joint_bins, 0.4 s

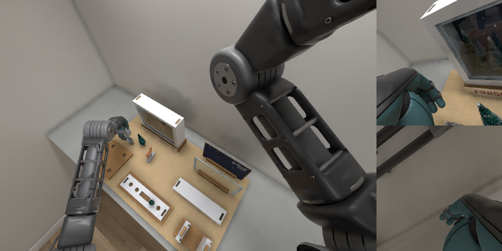R joints 100 3 0 118 0 -70 1, 303 -250 1040, 93 -5 36, -36 0 93, 96, tips 15 -12 123, 21 106 124, 4 106 125, -13 107 122. L joints 49 -1 -40 58 23 -62 9, 691 -17 127, 0 1 -100, -90 43 0, 39, tips 15 -20 124, 23 -74 125, 6 -74 125, -10 -40 66. Torso joints 546. Base. Head -36 57. Camera 217 -41 767, 44 -32 -84, -58 -81 0

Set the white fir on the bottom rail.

128 128 128 127 128 128 128 255 128 128 128 128 128 128 128 128 128 128 128 128 126 126 119 104 131 154 127 76 128 123 128 128 132 128 128 132 128 128 128 128 127 128 128 128 128 128
